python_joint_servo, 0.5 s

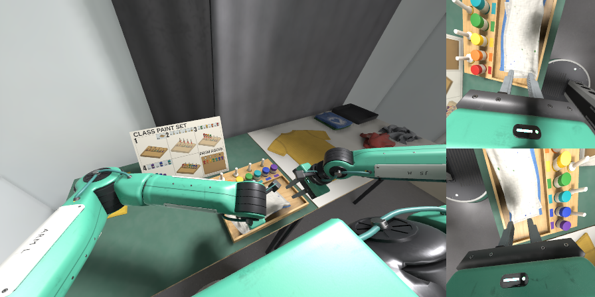R joints 37 111 -65 141 -99 41 -56, 327 -414 130, 26 21 -94, 96 0 27, 30. L joints 76 -10 -94 113 -124 91 30, 325 -210 132, 26 -23 -94, -96 -1 -27, 30. Torso joints 685. Base. Camera 131 -36 643, 69 -29 -66, -39 -92 0
right.servo_j([0.642, 1.942, -1.130, 2.461, -1.720, 0.718, -0.972])
right.gripper.move(0.030)
left.servo_j([1.320, -0.169, -1.636, 1.964, -2.158, 1.587, 0.521])
left.gripper.move(0.030)
torso.move(0.685)
base.move(0.000, 0.000, 0.000)

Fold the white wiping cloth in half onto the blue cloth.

right.servo_j([0.640, 1.916, -1.106, 2.443, -1.698, 0.757, -0.975])
right.gripper.move(0.023)
left.servo_j([1.315, -0.154, -1.628, 1.958, -2.141, 1.574, 0.502])
left.gripper.move(0.021)
